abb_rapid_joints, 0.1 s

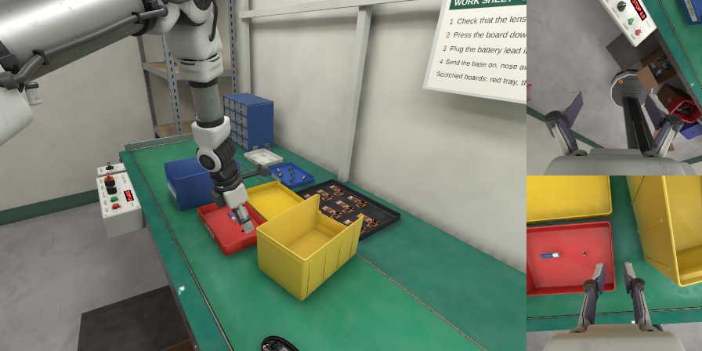R joints 114 9 100 -88 -14 125, 575 -349 90, 19 -21 -96, -74 -67 0, 30. L joints 147 0 97 0 -49 0, 564 248 374, 0 0 -100, 0 -100 0, 96. Torso joints 714. Camera -9 -546 531, 87 22 -44, 24 -97 -1
T_ROB_R: MoveAbsJ [113.7,9.0,99.5,-87.6,-13.8,124.9], vmax, fine, tool0;
T_ROB_R: g_MoveTo 30.0;
T_ROB_L: MoveAbsJ [146.9,0.0,97.4,0.0,-49.4,0.1], vmax, fine, tool0;
T_ROB_L: g_MoveTo 96.0;
Set_torso [713.9];

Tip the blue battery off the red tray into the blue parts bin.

T_ROB_R: MoveAbsJ [108.2,8.7,95.5,-98.1,-13.3,134.2], vmax, fine, tool0;
T_ROB_L: MoveAbsJ [146.8,0.0,97.2,0.0,-49.5,0.1], vmax, fine, tool0;
